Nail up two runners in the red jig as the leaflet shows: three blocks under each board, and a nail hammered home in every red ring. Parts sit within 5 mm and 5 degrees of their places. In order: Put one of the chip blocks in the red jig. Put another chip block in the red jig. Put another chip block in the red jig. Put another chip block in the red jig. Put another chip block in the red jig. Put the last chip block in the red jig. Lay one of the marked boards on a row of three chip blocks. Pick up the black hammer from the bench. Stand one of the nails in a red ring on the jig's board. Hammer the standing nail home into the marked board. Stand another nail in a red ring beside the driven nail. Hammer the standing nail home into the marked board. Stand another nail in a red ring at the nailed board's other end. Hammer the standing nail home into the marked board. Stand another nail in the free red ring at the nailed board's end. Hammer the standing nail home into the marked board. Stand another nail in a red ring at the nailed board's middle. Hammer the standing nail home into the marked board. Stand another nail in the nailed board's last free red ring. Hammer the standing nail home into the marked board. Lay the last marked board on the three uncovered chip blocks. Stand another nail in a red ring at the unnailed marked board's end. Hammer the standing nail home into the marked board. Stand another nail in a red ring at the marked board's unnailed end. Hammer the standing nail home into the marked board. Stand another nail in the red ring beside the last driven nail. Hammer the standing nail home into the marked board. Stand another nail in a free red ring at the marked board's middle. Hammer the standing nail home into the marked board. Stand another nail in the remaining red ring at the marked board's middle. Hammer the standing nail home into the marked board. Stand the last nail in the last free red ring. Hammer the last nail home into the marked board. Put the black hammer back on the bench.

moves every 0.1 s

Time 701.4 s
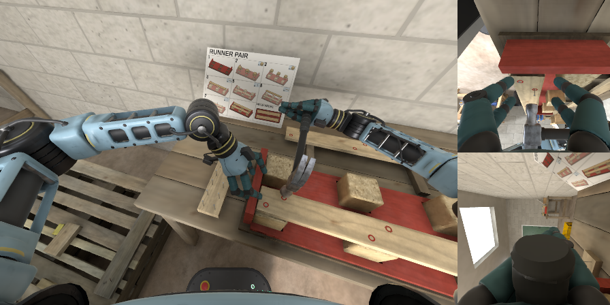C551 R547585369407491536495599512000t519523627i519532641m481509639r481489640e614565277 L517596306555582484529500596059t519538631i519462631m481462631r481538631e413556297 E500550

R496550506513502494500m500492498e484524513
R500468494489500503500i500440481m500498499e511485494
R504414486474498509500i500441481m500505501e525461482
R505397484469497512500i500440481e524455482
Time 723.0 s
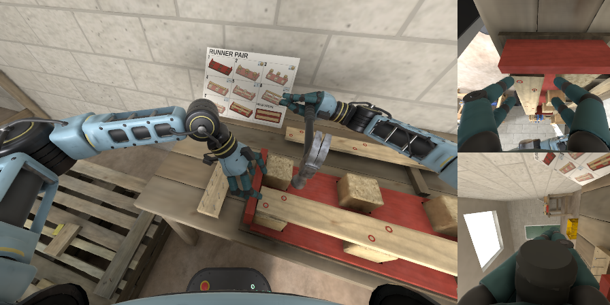C551 R546579370407491535491600503000t519523627i519533641m481507639r481488640e615560277 L517596306555582484529499596059t519538631i519462631m481462631r481538631e413556297 E500550

R493594510527503489500e469545525
R498514501502501499500m500497499e495508505
R503416489473499510500m500502501e526460482
R505395484469498512500m500505501r500501500e530453477
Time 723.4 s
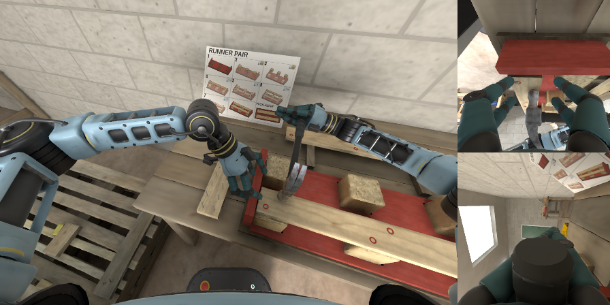C551 R546579369407490536491600503000t519522627i519532641m481513640r481488640e611566278 L517597305555582484529500596059t519538631i519462631m481462631r481538631e412555296 E500550

R500483495496500501500m500504501r500501500e503494499
R495579507522502489500i500456490m500497499e473538522
R494598512527503488500i500454490e468545525
R497537505509502495500i500450488m500499500e488517510
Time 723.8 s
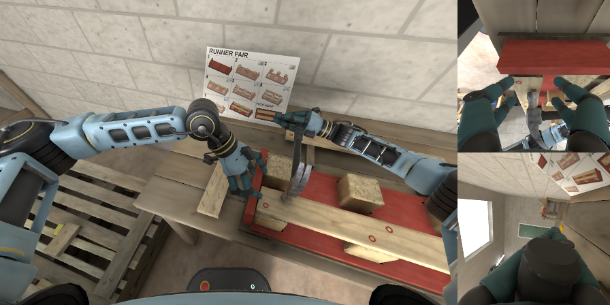C551 R545594371407490535496598518000t519524626i519534641m481512640r481487640e608569280 L517597306555582484529500596059t519538631i519462631m481462631r481538631e412556296 E500550

R502434492479499508500i500447487e521469485
R505387484467498513500i500444485r500501500e532449475
R501461492490500504500i500443484e511483492
R495565505519503491500i500441482m500490498e477532519
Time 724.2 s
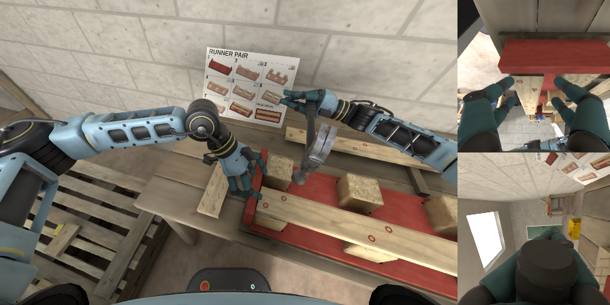C551 R547570369407490536487599496000t519523627i519533641m481516641r481488640e616559276 L517596305555582484529499596059t519538631i519462631m481462631r481538631e412556297 E500550

R493602511527503487500m500493498e467548527
R496555507515502493500i500440481m500498499e481527515
R501452494485499505500i500441481e516477490
R505383484465498513500i500440481r500501500e534447474
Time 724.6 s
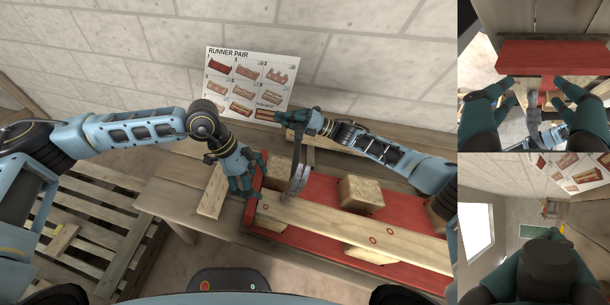C551 R546585370407491535493599507000t519523627i519532641m481511639r481487640e609568279 L517597305555582484529500596059t519538631i519462631m481462631r481538631e412555295 E500550

R502438489483499506500i500441481r500501500e517474489
R496548504515502494500i500454489e481526515
R493602511528503488500i500461493m500494500e466548528
R495572509520502492500i500458492m500498500r500501500e475534518
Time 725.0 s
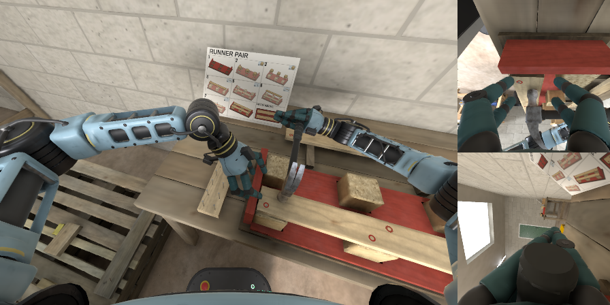C551 R546593371407490535496599517000t519524626i519535641m481511640r481487640e609568281 L517597306555582484529500596059t519538631i519462631m481462631r481538631e413556296 E500550

R501471497491500504500i500454491e510486494
R505386484466497513500i500451490r500501500e533448475
R504419486478498509500i500448488m500501500r500502499e523464484
R497528500510501496500i500455491m500493499r500501500e488516510
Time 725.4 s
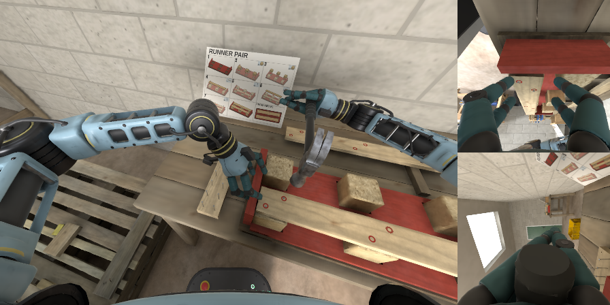C551 R547571369407490536488599496000t519524626i519534641m481515641r481488640e615559277 L517596305555582484529499596059t519538631i519462631m481462631r481538631e412556297 E500550

R493598511527503487500m500492499r500502499e467547527
R494583511523502490500i500453491m500497499r500503499e470540522
R499492500497501501500i500449489m500497499e503497499
R504398486469498512500i500448488m500500499r500501500e531453478
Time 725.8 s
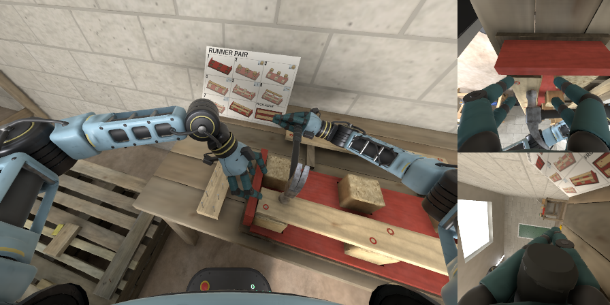C551 R546590371407490535494599511000t519524626i519535641m481509640r481490639e608570280 L517597305555582483529500596059t519538631i519462631m481462631r481538631e412555295 E500550

R504404485472499511500i500444486m500501500e529455479
R499505497503501498500i500443484e496505505
R494590509525503488500i500442483m500492499e469543526
R495592512525502489500i500441482m500497500e468544523
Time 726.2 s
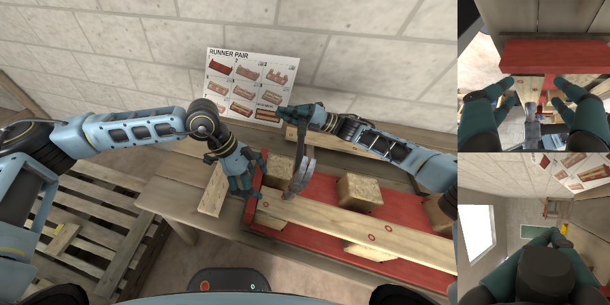C551 R546585371407491535494599509000t519523627i519533641m481511640r481490640e611566281 L517596306555582484529499596059t519538631i519462631m481462631r481538631e413556298 E500550

R498515503503501499500e495506504
R503415489474499510500i500441481e527461481
R504393483469498512500e531453478
R500481494497500501500i500441481e503494500
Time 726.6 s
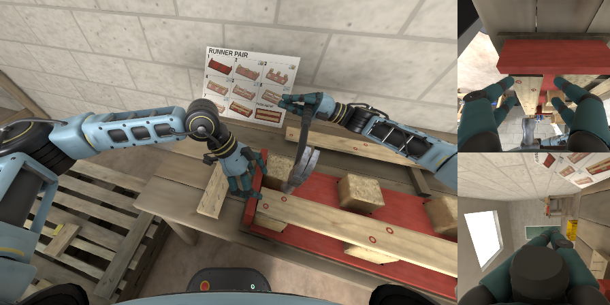C551 R547571369407490536488599496000t519522627i519531641m481517641r481490640e614561277 L517596305555582484529500596059t519538631i519462631m481462631r481538631e412556297 E500550

R495578507522502490500i500457491e471538524
R494598513526503488500i500454489m500495499e466546527
R497537506509502496500i500451488m500498499e488518508
R502434492479500508500i500448487m500501500e523469484
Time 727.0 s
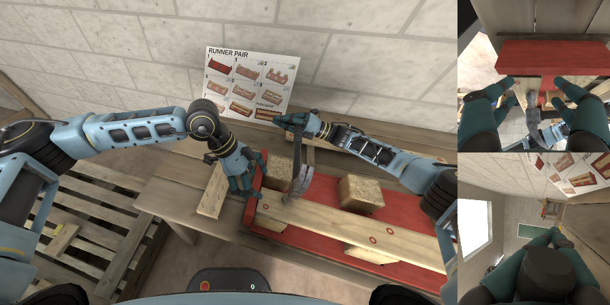C551 R546593371407491535495599515000t519524627i519534641m481509639r481489640e607570281 L517597305555582483529500596059t519538631i519462631m481462631r481538631e412555295 E500550

R505385483466498513500i500445485m500501500e534448475
R501456492489500504500i500443484e512481492
R495562506518502492500i500441482m500491499e476532519
R494603512528503487500m500493499e465549528
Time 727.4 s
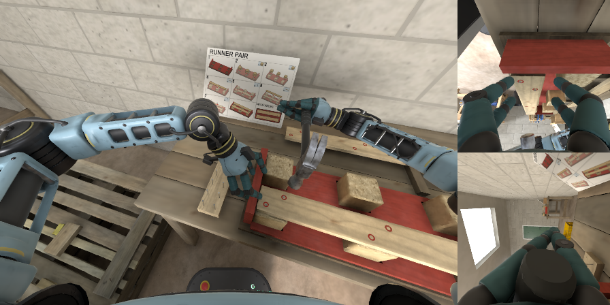C551 R547586372407491535494599510000t519523627i519533641m481511640r481490640e613563280 L517596306555582484529499596059t519538631i519462631m481462631r481538631e413556298 E500550

R496563508516502493500i500440481m500498500e478530515
R501462495487500505500i500441481e514481491
R504384483465498514500i500440481e535445475
R503426487480499508500m500501500e522466485
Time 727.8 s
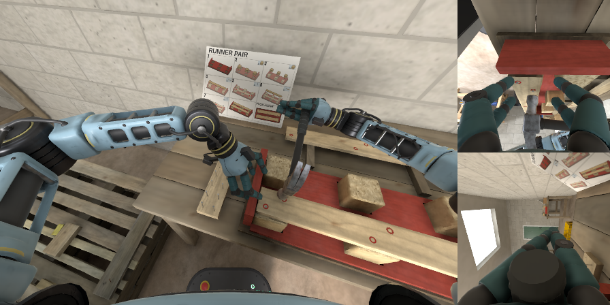C551 R547573370407490536488599498000t519522628i519531641m481520641r481490640e612563278 L517596305555582484529500596059t519538631i519462631m481462631r481538631e412555296 E500550

R497535501511501495500i500454489m500495499e485520513
R494600511527503487500i500458491m500495499e465549528
R494582511522502490500i500455490e470540522
R499519501499502497500i500452490m500498499e497506503
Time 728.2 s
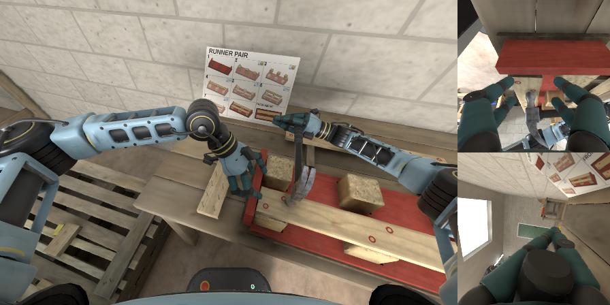C551 R546596372407491534497598517000t519524626i519534641m481512640r481489640e606570282 L517597305555582484529500596059t519538631i519462631m481462631r481538631e412556296 E500550

R503470490475501500500i500448488m500498500e521472488
R505456487471501501500i500447487
R504469491479501501500i500444485
Ri500443483m500495499
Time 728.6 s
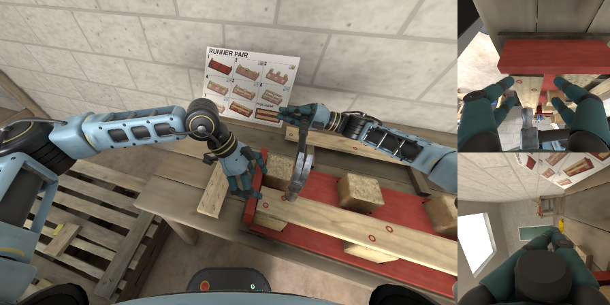C551 R548585370407500536496600492000t519523627i519533641m481518641r481490640e613562278 L517596306555582484529500596059t519538631i519462631m481462631r481538631e412556297 E500550

Ri500442483
Ri500442482m500492499
Ri500441481m500490498
R500467494493500506500m500489498
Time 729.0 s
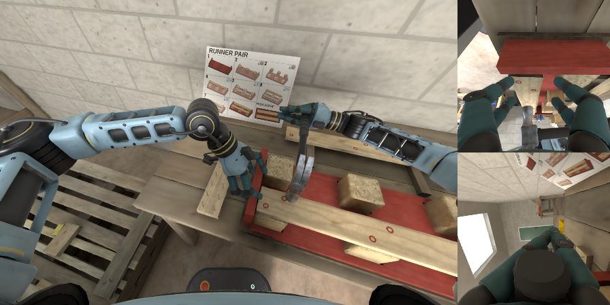C551 R548585370407499536496600493000t519523627i519532641m481517641r481490640e613561278 L517596305555582484529500596059t519538631i519462631m481462631r481538631e412555296 E500550

R504420489488500516500i500441481m500488498
R503446492499500513500m500485497e507493493
R498533502520501499500e484525516
R493604510533502488500m500488497e463551534
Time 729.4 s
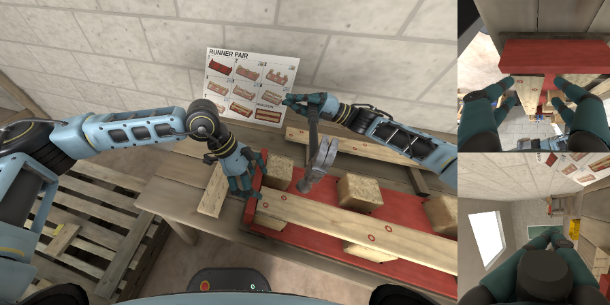C551 R549578370407488535488599504000t519523627i519532641m481507639r481490640e615561277 L517597306555582484529499596059t519538631i519462631m481462631r481538631e413556298 E500550

R493594511527503489500m500493498e465546528
R496530503507502497500e489516510
R500454492484500505500m500502501e519477487
R504409485472499510500m500506502e532458477
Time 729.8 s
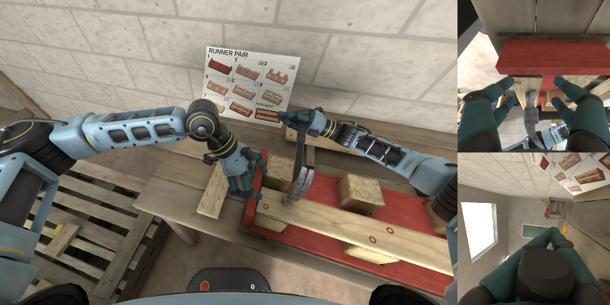C551 R548586369407487535490599509000t519523627i519532641m481506639r481489640e610568280 L517597305555582484529500596059t519538631i519462631m481462631r481538631e412556296 E500550

R504398484469498512500m500505501e529454475
R502440490479499508500m500498500e515474486
R497531503506501496500e490514512
R494607513530503486500m500495499e465550533
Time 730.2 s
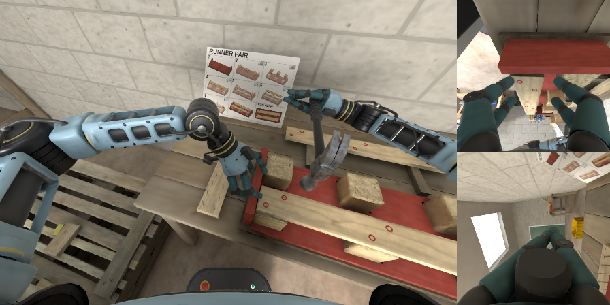C551 R549574369407487536486599499000t519523627i519532641m481514640r481490640e616559275 L517596306555582484529500596059t519538631i519462631m481462631r481538631e413556297 E500550

R493608513531503486500e462552532
R495555504515502493500e480528515
R499473494491501502500e512487493
R502417487475499509500m500499500e530460478
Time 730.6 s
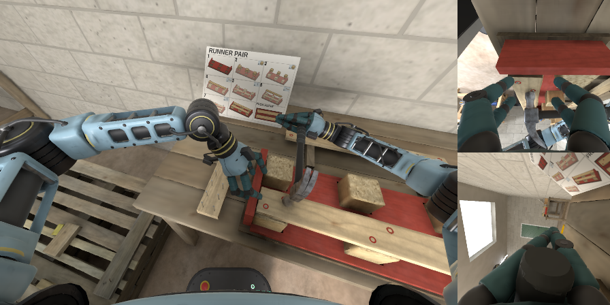C551 R548593370407488534492599515000t519522627i519532641m481510639r481489640e609569280 L517597305555582484529500596059t519538631i519462631m481462631r481538631e412555296 E500550

R504397484469498512500m500501500e531453474
R503419487474499510500e520466482
R498505499499500499500m500495499e497503505
R494594512527503488500e469544530
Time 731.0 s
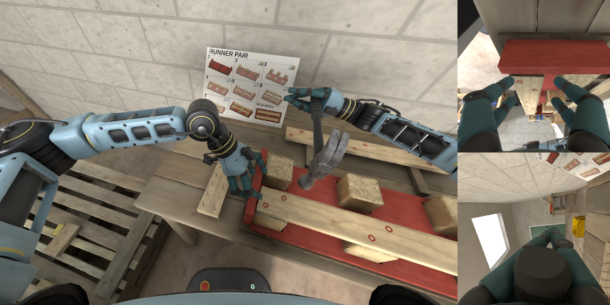C551 R549572368407488536485599496000t519522627i519532641m481513640r481490640e617558275 L517596306555582484529500596059t519538631i519462631m481462631r481538631e413556297 E500550

R493614514533503486500m500497500e461553533
R494571507m500496500e474536519
R498488496496501501500m500495499e506494496
R502425487477499508500m500498499e528464479
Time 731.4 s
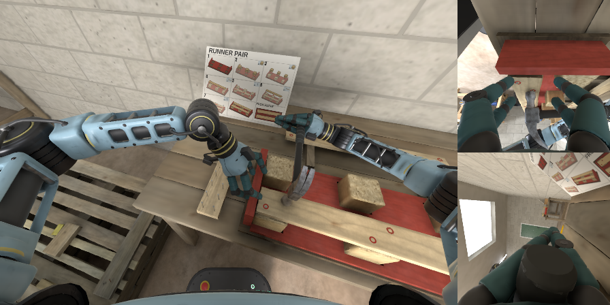C551 R548590369407487535492599513000t519522627i519532641m481510640r481489640e608570280 L517597305555582484529500596059t519538631i519462631m481462631r481538631e412555296 E500550

R504398484470498512500e532452474
R504407486471498511500e523459479
R499486497493500502500m500496500e503494498
R495581510523502489500e474538525
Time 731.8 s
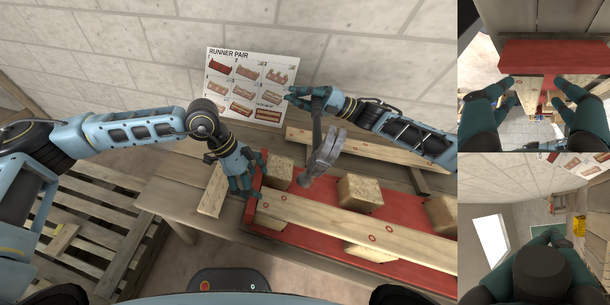C551 R549570367408488536484599494000t519522627i519532641m481514640r481490640e617557274 L517596306555582484529500596059t519538631i519462631m481462631r481538631e413556297 E500550

R493617514534503485500m500497500e461555533
R494583509524503490500m500495499e470541523
R497504498500502499500m500493499e500502502
R501433488480500507500m500497499e525468484
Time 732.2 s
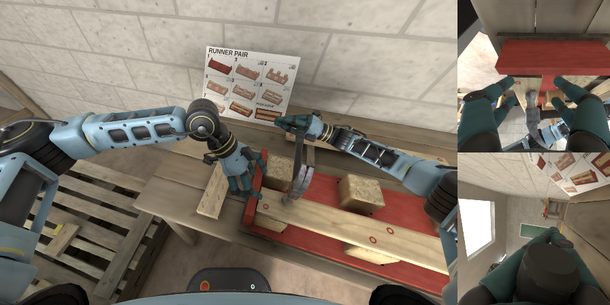C551 R547592369407488535492599514000t519522627i519532641m481510640r481488640e608570280 L517597305555582484529500596059t519538631i519462631m481462631r481538631e412555295 E500550

R504399484471498511500e532455474
R504400484470498512500m500501500e526458475
R500467494487499505500m500495499e507485495
R496563508517502492500m500495499e480528521
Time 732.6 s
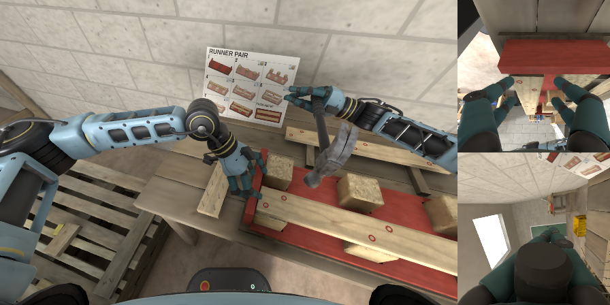C551 R549568367408487536483598492000t519522627i519532641m481515641r481490640e618557274 L517596306555582484529500596059t519538631i519462631m481462631r481538631e413556297 E500550

R493616514533503485500m500495499e462554535
R493593510527503488500e467546527
R496522500506502497500m500492498e493512506
R501445491484500506500m500496499e521474485
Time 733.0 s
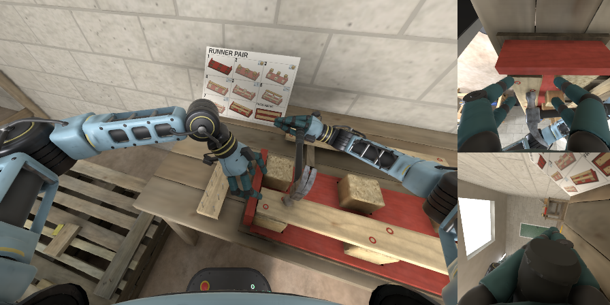C551 R547594369407488534493599516000t519522627i519532641m481510639r481488640e608571280 L517597305555582484529500596059t519538631i519462631m481462631r481538631e412555296 E500550

R504405485472499511500m500499500e532456475
R504398485469498512500m500499500e527457476
R501449492483499507500m500498500e512479487
R496544505511501494500e486519515
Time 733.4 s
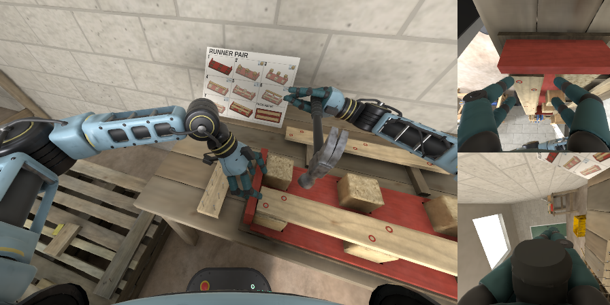C551 R549568366408487536483598491000t519522627i519531641m481514640r481490640e618558273 L517596306555582484529500596059t519538631i519462631m481462631r481538631e413556297 E500550

R493611513532503486500m500495499e464551533
R493601511529503487500m500494499e465548530
R496538503511502495500e486519511
R500458493487501504500m500497500e517480488
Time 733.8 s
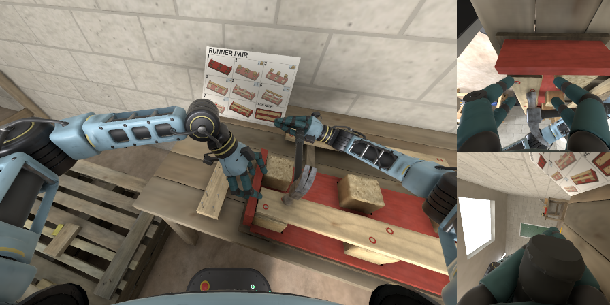C551 R547596369407487534493598518000t519522627i519532641m481510640r481488640e608571280 L517597305555582484529500596059t519538631i519462631m481462631r481538631e412556295 E500550

R503410486473499510500m500501500e530460478
R504397484469499512500m500501500e530455473
R502433489478499509500i500446484e516470485
R497525502505501497500i500456490m500492499e492511510
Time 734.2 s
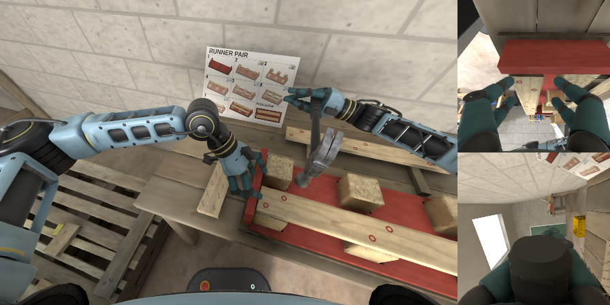C551 R549567366408487537483598490000t519522627i519532641m481514640r481490640e618557273 L517596306555582484529500596059t519538631i519462631m481462631r481538631e413556297 E500550

R494604513530502487500i500454489m500494499e466548531
R493608513531503486500i500451488m500494499e463552533
R495560507515502492500i500448487m500496499e478528516
R499496504487501497500i500445485e502490502
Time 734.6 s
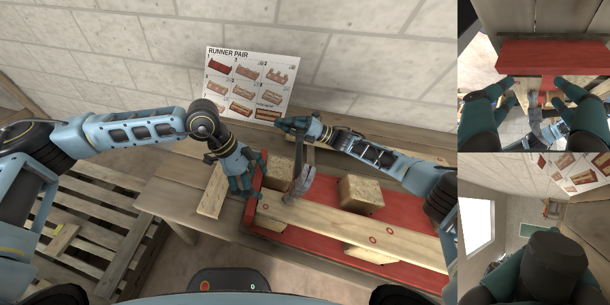C551 R547596369407488534494598517000t519523627i519533641m481509639r481488640e608571280 L517597305555582484529500596059t519538631i519462631m481462631r481538631e412556295 E500550

R503462505469500498500i500443484m500501500e513468497
R505461506471501499500i500441482e511469499
R503478504e505482500
Ri500441481m500497500e501493501
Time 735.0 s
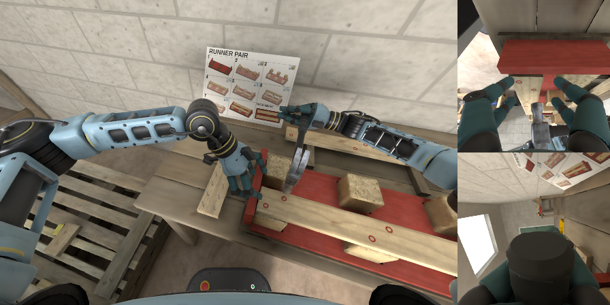C551 R548586372407499536495599491000t519523627i519532641m481516640r481490640e612562280 L517597305555582484529500596059t519538631i519462631m481462631r481538631e413556296 E500550

hold
Rm500494499
R498489496495500501500m500490498
R495448487490500507500m500488498
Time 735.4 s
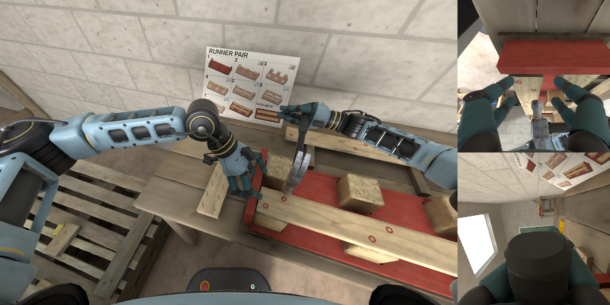C551 R548585371407498536495600492000t519523627i519532641m481517640r481490640e612562279 L517597305555582484529500596059t519538631i519462631m481462631r481538631e412556296 E500550

R491420479490499512500m500487498e519475479
R489482487509500504500m500487498e504501495
R488576502530502490500m500487498e476541521
R491607510532503486500e467552529
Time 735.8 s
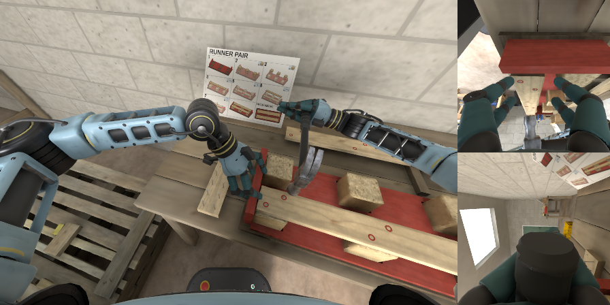C551 R546586370407491536495599510000t519523627i519532641m481507639r481490640e614562278 L517596306555582484529499596059t519538631i519462631m481462631r481538631e413556298 E500550

R495563507517502492500m500494498e479531517
R501461495487500505500e513481491
R505384484464498514500m500503500e532447475
R503428488480499508500m500503501e519469487
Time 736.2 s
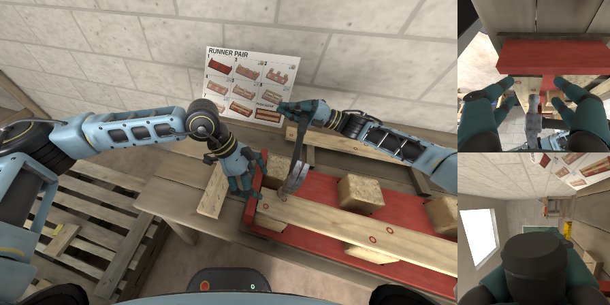C551 R546573368407490536489599497000t519522628i519531641m481513640r481489640e614562277 L517596305555582484529500596059t519538631i519462631m481462631r481538631e412555296 E500550

R497538502512501494500i500458491m500499500e485520514
R494600511527503487500i500464494m500499500e468547528
R495577510521502491500i500461493e474537521
R500482498494500502500i500456492e506492497
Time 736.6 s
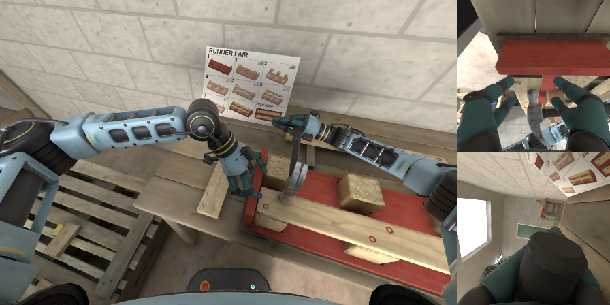C551 R545596370407491536497598517000t519524626i519535641m481510640r481489640e608569280 L517597305555582483529500596059t519538631i519462631m481462631r481538631e412556295 E500550

R504390485467498513500i500454491e531451476
R504410485475499510500i500450489e526460479
R498517498506501497500i500453491e492510509
R493595510526502487500i500462494m500495499e469545526
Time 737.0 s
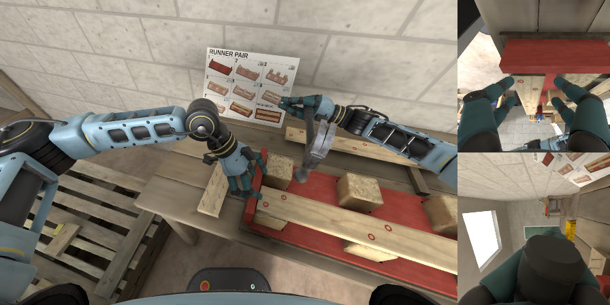C551 R546581370407492536493600504000t519524626i519535641m481512640r481489640e615560278 L517596306555582484529499596059t519538631i519462631m481462631r481538631e413556298 E500550

R494587512524502489500i500460494m500497500e470542525
R499503501500501500500i500456492m500499500e499502503
R504405487472499511500i500454492e528456480
R504398483471499512500i500450490e529455478
